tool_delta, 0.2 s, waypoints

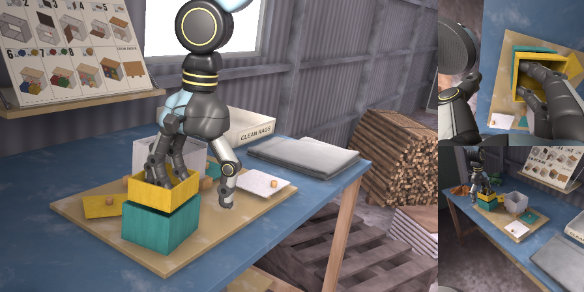R -23 312 668, -2 100 0, -90 -2 43, 133, tips 0 -74 176, 30 19 178, 0 83 179, -30 19 178. Camera 1246, 3 33 94, 100 -10 0

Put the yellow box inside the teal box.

R499502502499500500516t500500500i500491497m500516494r500492497
